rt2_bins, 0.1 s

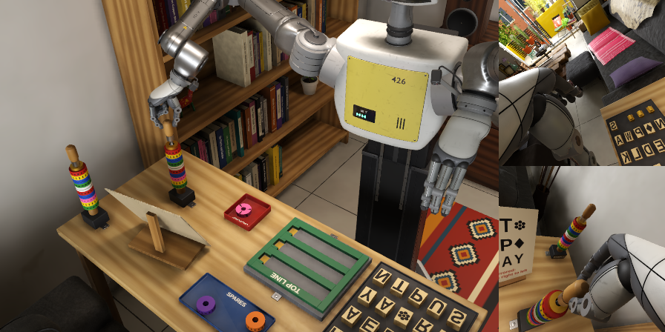R 367 -596 1121, 0 0 -100, 65 -76 0, 14, tips 15 29 134, 17 69 135, 7 48 67, -11 46 60. L 499 247 1339, 0 0 -100, -100 0 0, 104, tips 9 10 133, 25 -112 135, 6 -113 135, -11 -113 131. Base. Camera 1267 375 1990, -62 -46 -63, -55 83 -7

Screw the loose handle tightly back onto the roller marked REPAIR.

0 128 128 127 128 128 128 254 128 128 128 128 128 128 128 128 128 128 128 128 128 128 128 128 128 128 0 128 128 128 128 128 128 128 128 128 128 128 128 128 128 128
